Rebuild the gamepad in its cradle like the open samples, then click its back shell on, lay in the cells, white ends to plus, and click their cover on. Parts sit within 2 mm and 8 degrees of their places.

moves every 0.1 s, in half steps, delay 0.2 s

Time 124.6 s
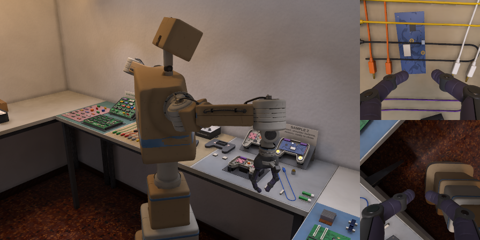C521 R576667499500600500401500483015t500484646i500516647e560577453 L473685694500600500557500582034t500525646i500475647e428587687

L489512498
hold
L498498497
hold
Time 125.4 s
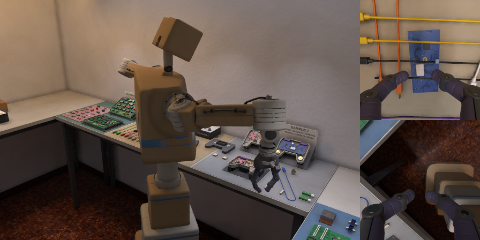C521 R577667499500600500401500483015t500484646i500516647e560577453 L465691694500600500556500583034t500525646i500475647e424588683

L496526498502500499500t500496499i500508498
L499512498t500485495i500523491
Lt500494498i500509497
Lt500503502i500494502
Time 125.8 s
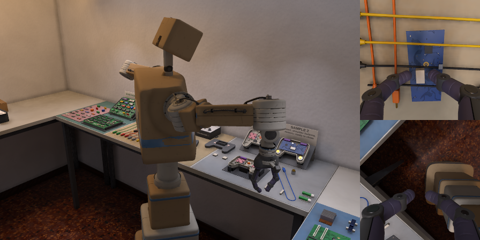C521 R577667499500600500401500483015t500484646i500516647e560577453 L465698694500600500556500583022t500520646i500481646e425591685

Lt500505502i500491503
Lt500505502i500491503
Lt500502500i500497501
L499498496t500501500
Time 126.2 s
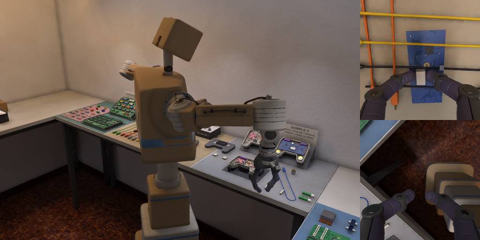C521 R577667499500600500401500483015t500484646i500516647e560577453 L465698694500600500556500583018t500518646i500484646e425592685

hold
L499498496i500501499
Li500501500
Li500501500
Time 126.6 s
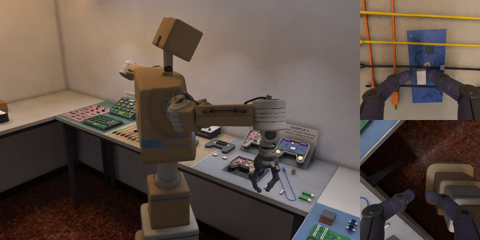C521 R577667499500600500401500483015t500484646i500516647e560577453 L465698693500600500556500583023t500520646i500480647e425592685

hold
Lt500495500i500505500
Li500505500
Lt500495500i500505500
Lt500499500i500503499
Lt500497498i500506497
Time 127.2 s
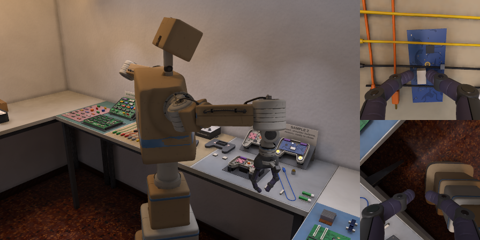C521 R577667499500600500401500483015t500484646i500516647e560577453 L465698693500600500556500583017t500516646i500483647e425592685

hold
Lt500496499i500507498
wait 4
L499492498
L499484498
L499476498
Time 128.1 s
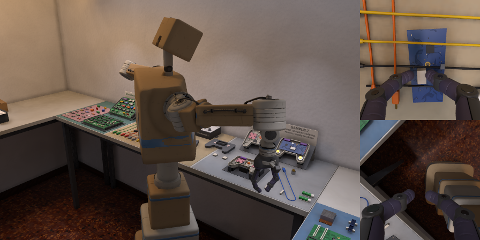C521 R577667499500600500401500483015t500484646i500516647e560577453 L465698693500600500556500583016t500516646i500483647e425592685

L499474498
L497482499
L499492498
L499496498
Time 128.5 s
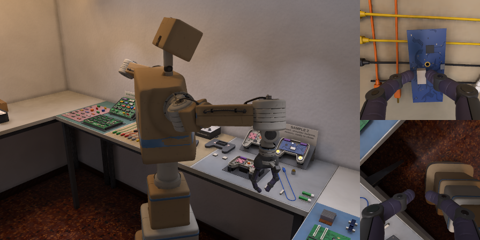C521 R577667499500600500401500483015t500484646i500516647e560577453 L465694693500600500556500583016t500516646i500483647e425589684

hold
L499498498
L499508498
L499518498e503516505
L499520498e501520504
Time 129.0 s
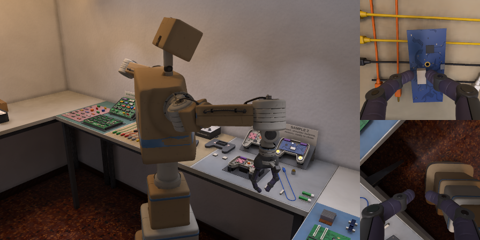C521 R577667499500600500401500483015t500484646i500516647e560577453 L465694693500600500556500583016t500516646i500483647e424589684

L499514498e501514504
L498506497e502504503
hold
hold
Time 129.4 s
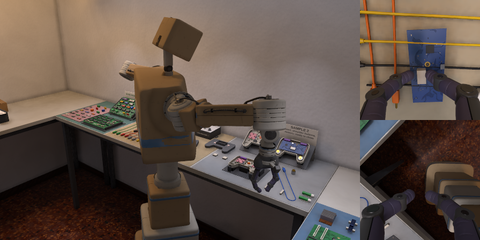C521 R577667499500600500401500483015t500484646i500516647e560577453 L465698693500600500556500583016t500516646i500483647e425592685

hold
Lt500498500i500504499
Lt500501500i500500499
Lt500502500i500498500
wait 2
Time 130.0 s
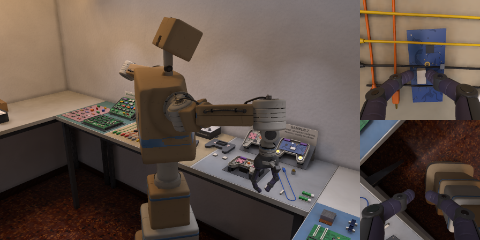C521 R577667499500600500401500483015t500484646i500516647e560577453 L465698693500600500556500583017t500516647i500483647e425592685

Li500500499
L500498500
L502496503
Li500501500
hold
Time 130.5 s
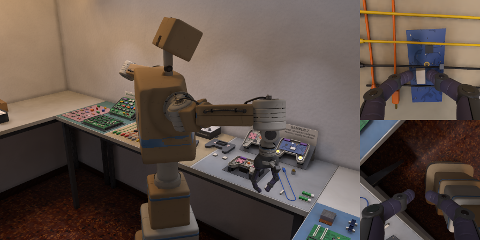C521 R577667499500600500401500483015t500484646i500516647e560577453 L466698693500600500556500583019t500518646i500482646e425592685

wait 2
Lt500494500i500505500
hold
Lt500494500i500505500
Lt500498499i500501499
